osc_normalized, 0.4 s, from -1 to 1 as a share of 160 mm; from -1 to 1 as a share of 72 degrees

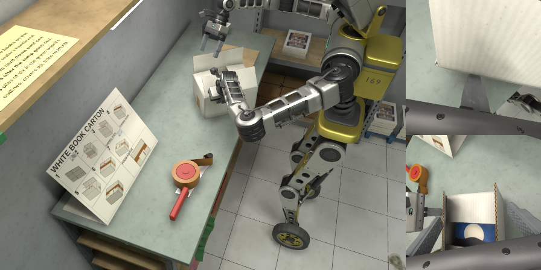R 577 -28 256, 14 55 -82, 76 -59 -27, 110. L 474 110 117, 29 -34 -90, -76 -65 0, 0. Base. Camera 130 1109 1082, 26 -61 -75, -92 -39 0

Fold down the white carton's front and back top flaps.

[-0.105, 0.170, -0.105, 0.065, 0.061, -0.135, -1.00, 0.000, 0.000, 0.000, 0.000, 0.000, 0.000, 1.00, 0.000, 0.000, 0.000]
